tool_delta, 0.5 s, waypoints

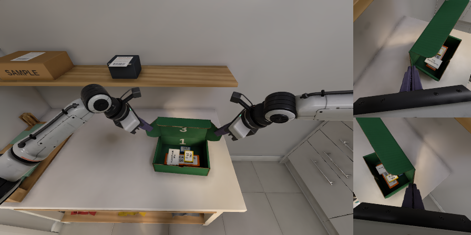R 178 425 351, -28 86 41, 71 -10 69, 2. L -122 424 376, 35 86 37, 60 10 -80, 2. Base. Head 0 44. Camera 1376, 0 69 72, 100 0 0

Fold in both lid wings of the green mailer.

R509464506464504573498 L507537507536503427498 B500500500
